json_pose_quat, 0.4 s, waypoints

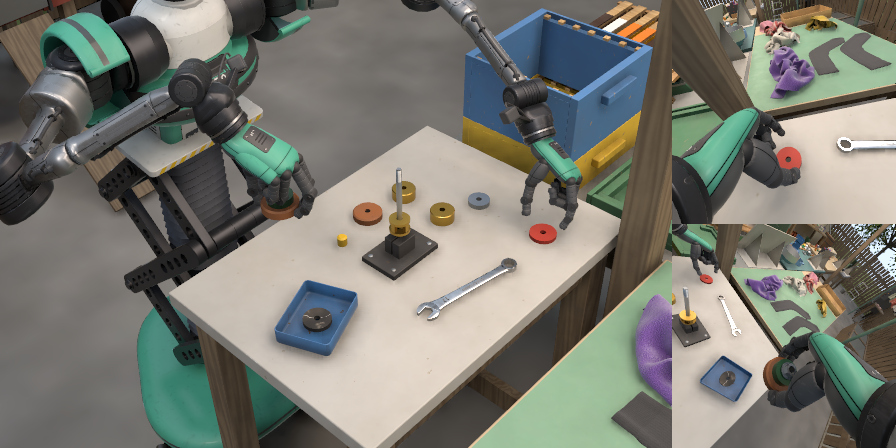R 517 -188 1117, -1 0 -100, 90 43 0, 50, tips 15 13 125, 24 78 125, 6 78 126, -10 43 56, -22 42 51. L 661 297 870, 8 -43 -90, -98 -17 0, 38, tips 15 -11 124, 15 -83 125, 7 -44 74, -10 -40 66, -21 -39 59. Base. Camera 1348 -825 1941, -57 51 -64, 70 71 -6
{"right": {"position": [0.517, -0.188, 1.117], "rotation": [0.003, -0.533, -0.846, 0.000], "gripper": 0.050, "thumb": [0.015, 0.013, 0.125], "index": [0.024, 0.078, 0.125], "middle": [0.006, 0.078, 0.126], "ring": [-0.010, 0.043, 0.056], "little": [-0.022, 0.042, 0.051]}, "left": {"position": [0.661, 0.297, 0.870], "rotation": [0.145, 0.747, -0.626, 0.172], "gripper": 0.038, "thumb": [0.015, -0.011, 0.124], "index": [0.015, -0.083, 0.125], "middle": [0.007, -0.044, 0.074], "ring": [-0.010, -0.040, 0.066], "little": [-0.021, -0.039, 0.059]}, "base": [0.000, 0.000, 0.000]}

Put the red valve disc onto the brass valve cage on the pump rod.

{"right": {"position": [0.517, -0.188, 1.118], "rotation": [0.003, -0.531, -0.847, 0.003], "gripper": 0.036, "thumb": [0.016, 0.032, 0.122], "index": [0.023, 0.069, 0.124], "middle": [0.006, 0.067, 0.123], "ring": [-0.010, 0.044, 0.055]}, "left": {"position": [0.662, 0.297, 0.869], "rotation": [0.145, 0.745, -0.628, 0.172], "gripper": 0.052, "thumb": [0.015, 0.002, 0.125], "index": [0.015, -0.098, 0.126]}, "base": [0.000, 0.000, 0.001]}
